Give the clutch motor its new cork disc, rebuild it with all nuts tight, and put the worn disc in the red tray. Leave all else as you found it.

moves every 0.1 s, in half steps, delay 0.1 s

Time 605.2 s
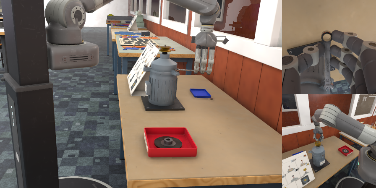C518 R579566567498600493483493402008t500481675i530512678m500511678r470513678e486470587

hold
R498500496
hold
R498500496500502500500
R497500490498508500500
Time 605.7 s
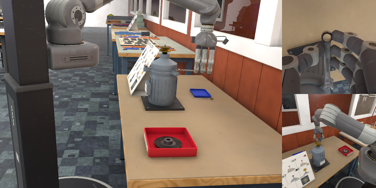C518 R579567566498600493482493402008t500480675i530512678m500511678r470513678e486470586

R496500480498516502500
R493500473500522502500
R491498469500526500500
R491498473500522500500
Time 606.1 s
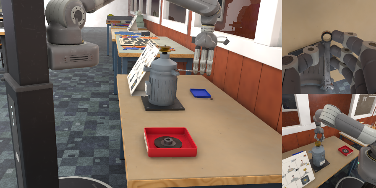C518 R578567562497600493470493405008t500480676i530512678m500511678r470513678e487471586

R494500481500516500500
R495500487
hold
hold
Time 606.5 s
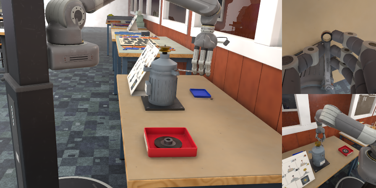C518 R577567560497600494461493408008t500480676i530512678m500511677r470513678e487471586

hold
R500500500500496502500
R502500504500492500500
R501500506500492500500
R503498508500492500500t500519492m500494498r500491497
